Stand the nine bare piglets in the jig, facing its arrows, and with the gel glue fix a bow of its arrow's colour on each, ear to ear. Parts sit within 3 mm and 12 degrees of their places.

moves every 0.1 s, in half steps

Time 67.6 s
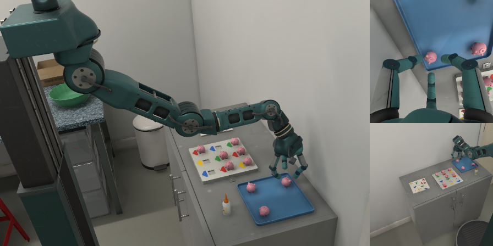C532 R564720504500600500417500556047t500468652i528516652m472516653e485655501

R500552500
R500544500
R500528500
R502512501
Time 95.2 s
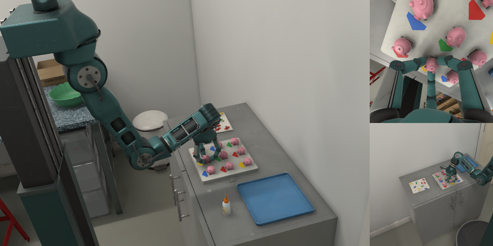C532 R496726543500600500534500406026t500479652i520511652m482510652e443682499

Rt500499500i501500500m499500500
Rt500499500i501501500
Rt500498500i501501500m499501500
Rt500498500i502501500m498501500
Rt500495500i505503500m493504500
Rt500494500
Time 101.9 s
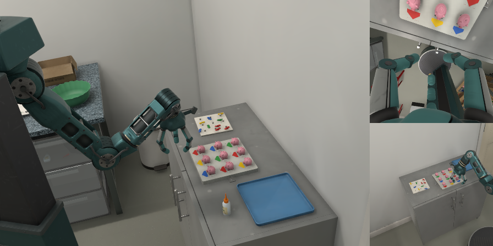C532 R468703537500600500503500400059t500462652i533519652m467519653e415676496

B485498570
B485499566
B486499562
B487499557
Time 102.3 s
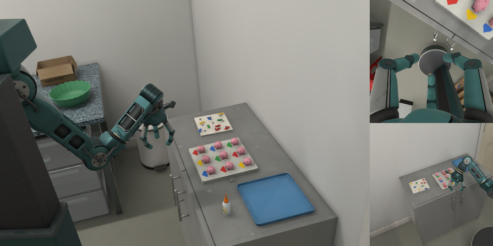C532 R451703547500600500522500402059t500462652i533519652m467519653e407676497

B489499552
B491499546
R502500500 B492499540
B493499534
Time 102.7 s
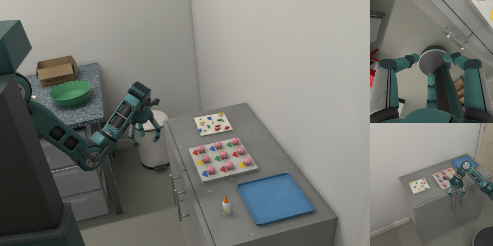C532 R438703552500600500534500406059t500462652i533519652m467519653e401676497

B494499527
R501500498 B496499520
B497499514
hold
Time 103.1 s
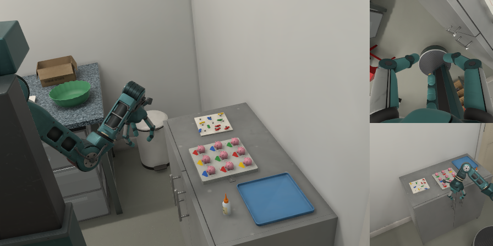C532 R433703554500600500539500408059t500462652i533519652m467519653e398676497

B504499498
B513499488
R501502503 B524499479
R503502505 B535498471
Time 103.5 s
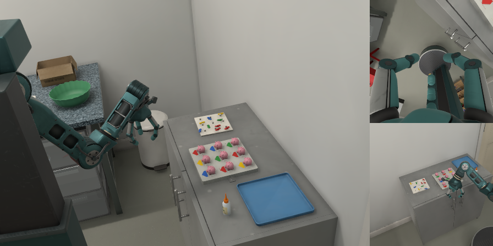C532 R438703556500600500534501406059t500462652i533519652m467519653e400676500

B544498463
B552498456
B558497449
R502502500 B563497441
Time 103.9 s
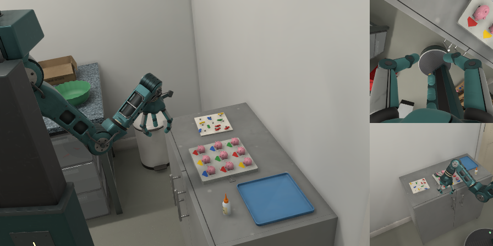C532 R453703568500600500519500402059t500462652i533519652m467519653e405676518

R502502500 B566496437
B568496435
B568496435
B566497437
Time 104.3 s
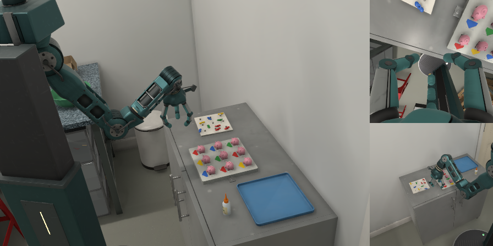C532 R473703579500600500499500400059t500462652i533519652m467519653e417676539

B563497440
B557497445
B550498451
B541498460
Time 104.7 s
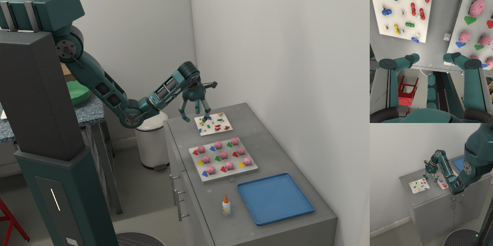C532 R492704585500600500483500401059t500462652i533519652m467519653e430676555

B532499469
B522499480
R497498497 B511500492
R496498499
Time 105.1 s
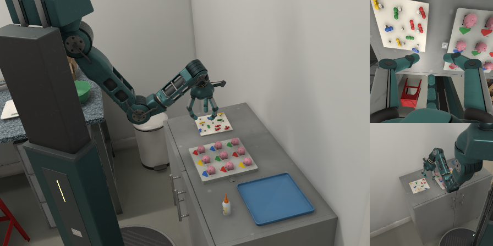C532 R498704587499600500478500402059t500462652i533519652m467519653e436676561

hold
hold
hold
hold
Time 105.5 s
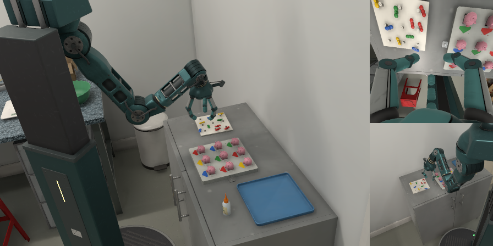C532 R497703587500600500478500402059t500462652i533519652m467519653e436676561

hold
hold
R499498498
hold
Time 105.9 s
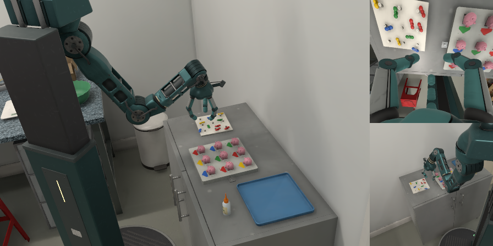C532 R498703586500600500478500402059t500462652i533519652m467519653e436676561

hold
E498500
E484500
E458501
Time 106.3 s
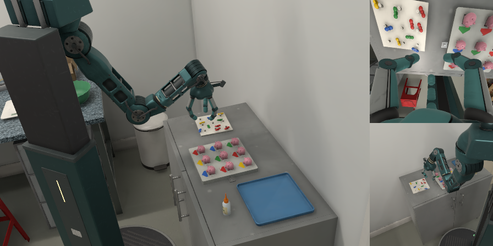C532 R498703586500600500478500402059t500462652i533519652m467519653e436676561

E426502
E394504
E369504
E351505
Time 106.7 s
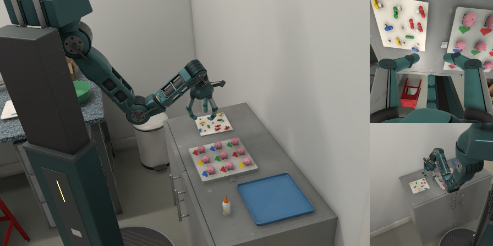C532 R498703586500600500478500402059t500462652i533519652m467519653e436676561

E343505
E345505
E357504
E378504
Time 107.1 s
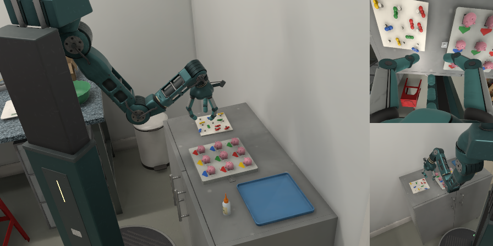C532 R498703586500600500478500402059t500462652i533519652m467519653e436676561

E408503
E442502
hold
hold
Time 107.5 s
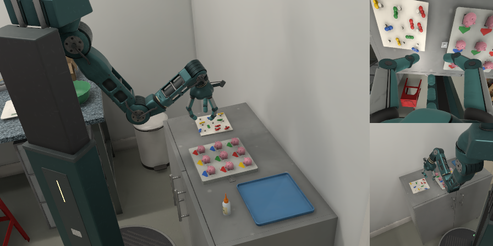C532 R498703586500600500478500402059t500462652i533519652m467519653e436676561

hold
hold
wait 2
R500488500
R499474496502502498500
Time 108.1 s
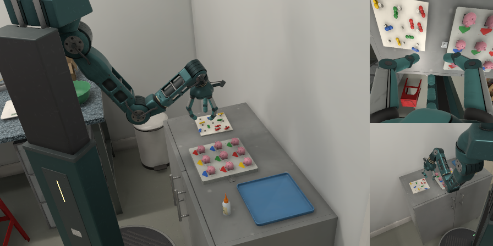C532 R498702586500600500478500402059t500462652i533519652m467519653e437676561

R498470474509508489500
R497476446517516477500
R496486414525528472500
R495492392527536474500
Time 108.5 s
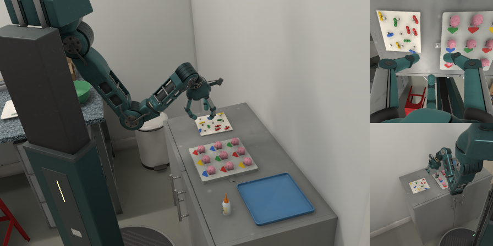C532 R498697576514598511468515407059t500462652i533519652m467519653e429680555

R496498379527540478500
R498502379528542480500
R498502381528544482500
R498502381528546482500
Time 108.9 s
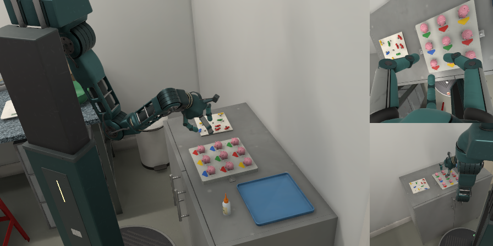C532 R498697551534591524446540426059t500462652i533519652m467519653e416683547

R498502381528546482500
R498504381528546482500
R498504381528544480500
R496504381526544480500
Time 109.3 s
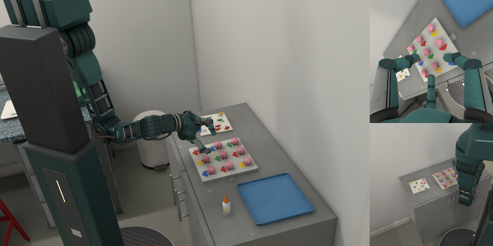C532 R498697526555579528433561458059t500462652i533519652m467519653e409684545

R498502381526544480500
R498502383526542480500
R498502383526540480500
R498506383528540482500
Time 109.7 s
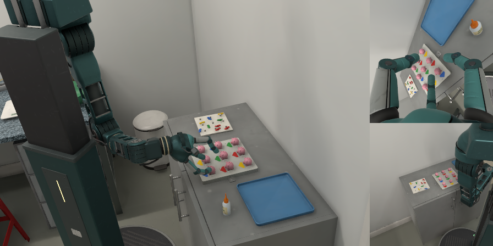C532 R498697500573565522435576492059t500462652i533519652m467519653e408684540

R500514383528538484500
R499526391530536486500
R500542413533532491500
R500556441532526498500
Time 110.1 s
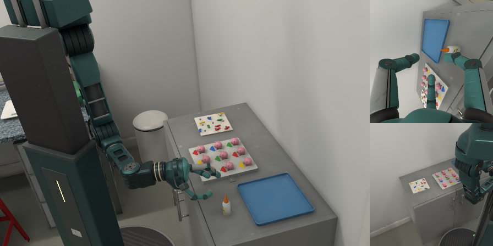C532 R498702478584552516446580527059t500462652i533519652m467519653e410682532

R500550472524518501500
R499536492516510500500
R500518500508504501500
hold
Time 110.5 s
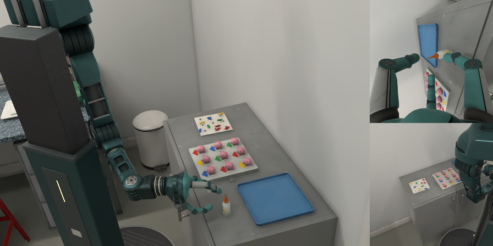C532 R498710474585550515449575542059t500462652i533519652m467519653e410681530

hold
hold
R508510501
R516522502
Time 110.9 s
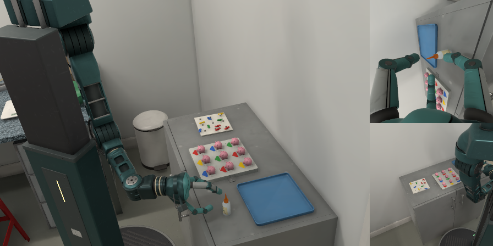C532 R498711474585550515448575542059t500462652i533519652m467519653e411681530

R529536502
R539546505
R539548507
R533546506
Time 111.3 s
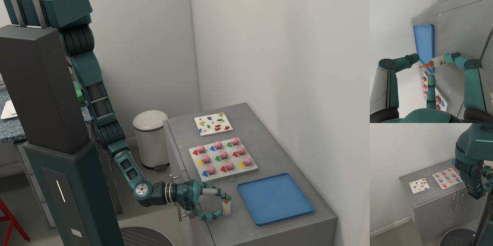C532 R506719475585550515448575542059t500462652i533519652m467519653e416678525

R521536503
R510526501
R502514500
hold
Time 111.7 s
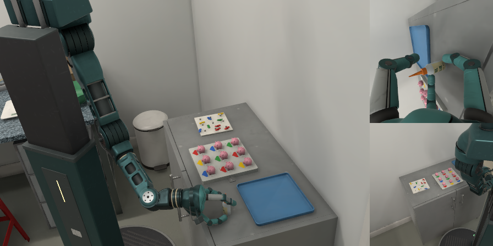C532 R508725475585550515449575542057t500462652i530517652m467519653e420675521

Ri503502501
Rt500502500i499500501m503498500
Rt500504501i497498501m505497500
Rt500504500i497498500
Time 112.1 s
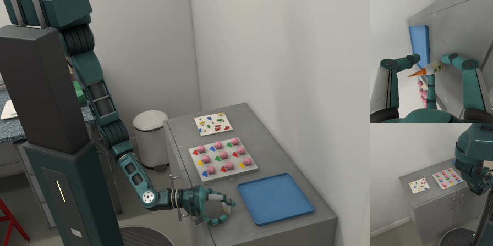C532 R508725475585551515448575541050t500465653i527516652m470517653e420675521

Rt500505500i496498500m505497500
Rt500506500i496498500m505497500
Ri496498500m505497500
Rt500505500i496498500m505497500
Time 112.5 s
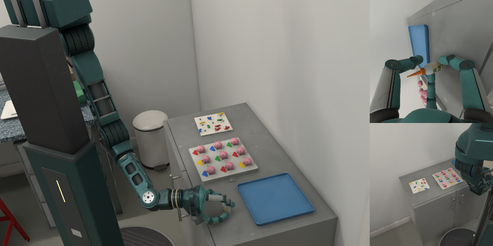C532 R508726475585550515448575542039t500472653i523513652m476514653e420675521

Rt500505500i496498500m505497500
Rt500505500i496498500m505497500
Rt500505500i496498500m505497500
Rt500505500i501500500m501500500
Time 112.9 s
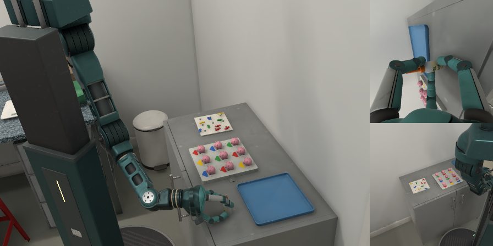C532 R508725475585550515448575542029t500477653i520512653m480511653e420675521

Rt500501500i499499500m503499499
Rt500503498i494497498m507496497
hold
Rt500504498
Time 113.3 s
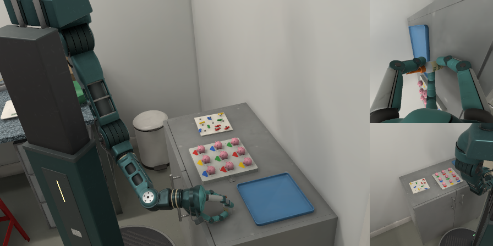C532 R508725475585550515448575542027t500478652i519511653m481511653e420675521

Rt500504499
hold
hold
R500486500
R500472502496500499500
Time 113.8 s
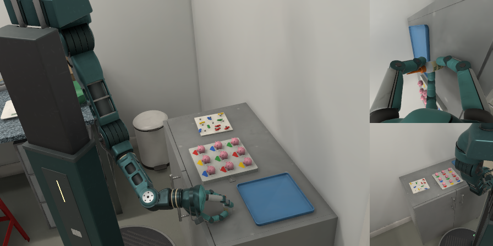C532 R508724475585550515448575542027t500479652i518510652m480511653e419676522

R500454502478498499500
R501444508456494500500
R503442526432488501500
R506448548416482503500
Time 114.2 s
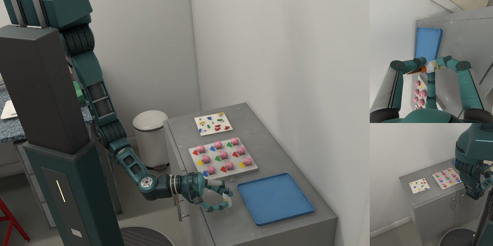C532 R509714477584554503447583515027t500479652i518510652m480511653e415680530

R511462567410478506500
R513476579410474508500i497499499m506495497
R514488587412470508500
R514494591412468508500
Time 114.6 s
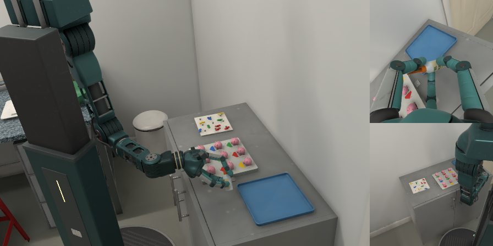C532 R511708492583553482445569452027t500479652i518510652m480511653e409684542

R515500593414466508500
R515502593416462505500
R515502593416458503500i497500499m506495497
R515502593417456501500
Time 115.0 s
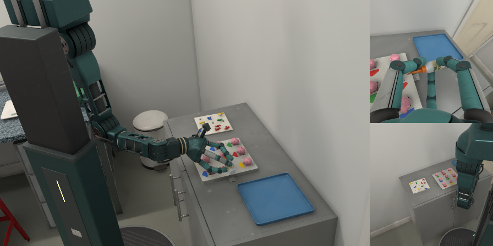C532 R514708512587542474463521410027t500479652i518510652m480511653e405685550

R515502593419454499500i497500499m506495497
R515502593421452497500i497500499m506495497
R515502593421448495500i497500499m506495497
R514504589425448494500i497500499m506495497
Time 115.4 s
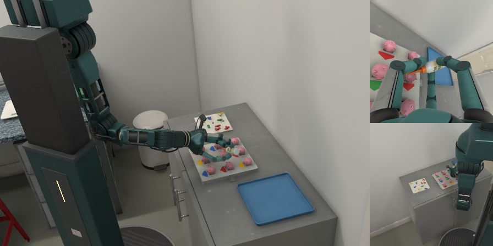C532 R518708532595527485496464407027t500479652i518510652m480511653e403685553

R515506581432450493500i497500499m506495497
R513510569443456494500i497500499m506495497
R508516547459468497500i497500499m506495497
R503516526476480501500i497501499m506494497
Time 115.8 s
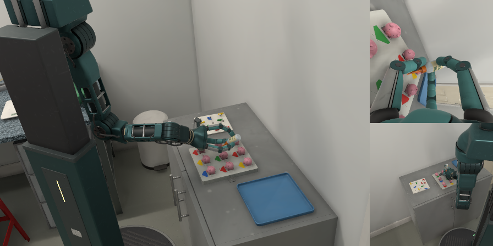C532 R520710547598521505519428433027t500479652i518510652m480511653e405685553

R501510510488490502500i497501499m506494497
Ri497501499m506494497
Ri497501499m506494497
Ri497501499m506494497
R500498498i497501499m506494497
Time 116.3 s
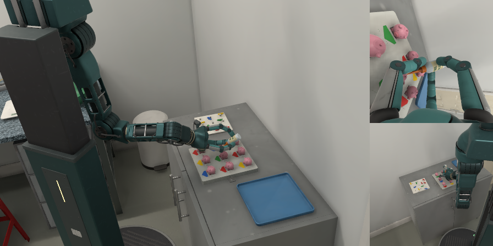C532 R521712549597522508522425438027t500479652i518510652m481511653e405685553

R503502494i497501499m506494497
R505504491i497501499m506494497
R505506489i497501499m506494497
R505508489i497501499m506494497
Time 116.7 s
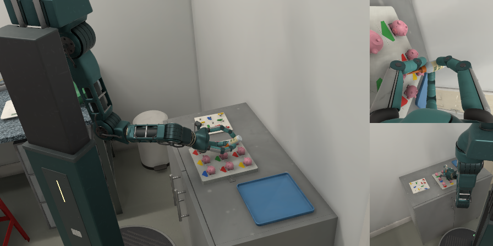C532 R521713547597522508522425437027t500479652i518510652m481511653e407685552

R507508491i497501500m506494497
R509506493i497501500m506494497
R506504497i497501499m506494497
R502502500i497501499m506494497
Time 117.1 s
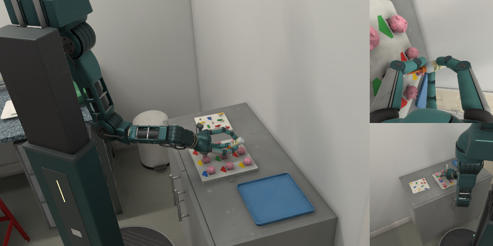C532 R523714546597522508522425438027t500479652i518510652m481511653e408685551

Ri497501499m506494497
Ri497501499m506494497
R498498500i497501499m506494497
R498490500i497501499m506494497
R493482505i497501499m506494497
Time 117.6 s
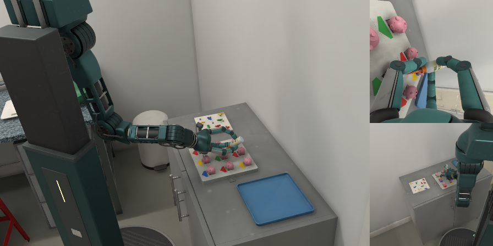C532 R523712546597522508522425437027t500479652i518511652m481511653e408685551

R472482518i497500499m506494497
R448488531i497500499m506494497
R433494541i497500500m506494497
R427498544i497500500m506494497
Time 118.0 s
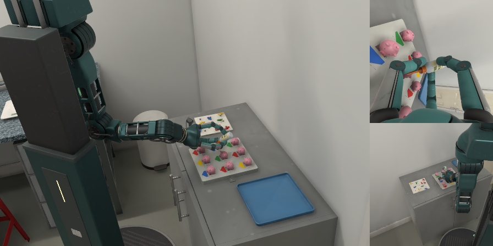C532 R511710553597522508522425437027t500479652i518510652m481511653e398686555

R431498544i497500499m506494497
R439500539i497501499m506494497
R457508526502500498500i497501499m506494497
R476512513i497501499m506494497
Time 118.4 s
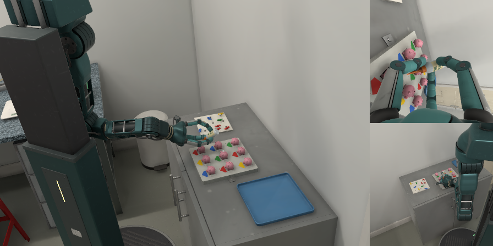C532 R500711559597521508522425437027t500479652i518510652m481511653e384685558

R491510505500500500500i497501499m506494497
R498504502i497501499m506494497
Ri497501499m506494497
Ri497501499m506494497
Ri497501499m506494497
R503502495i497501499m506494497
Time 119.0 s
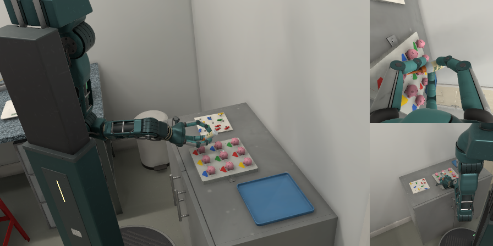C532 R499712560597522508522425437027t500479652i518511652m481511653e383684559

R505506493i497501499m506494497
R507508493i497500499m506494497
R509508493i497500500m506494497
Ri497500500m506494497
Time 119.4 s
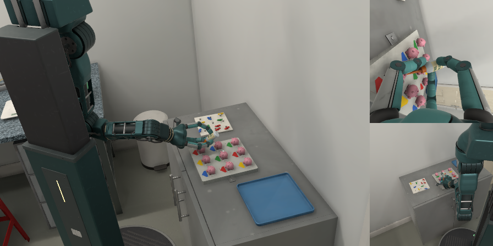C532 R501714558597522508522425437027t500479652i518511652m481511653e384685558

R502502500i497500499m506494497
Ri497501499m506494497
Ri497501499m506494497
R500498500i497501499m506494497
R502490500i497501499m506494497
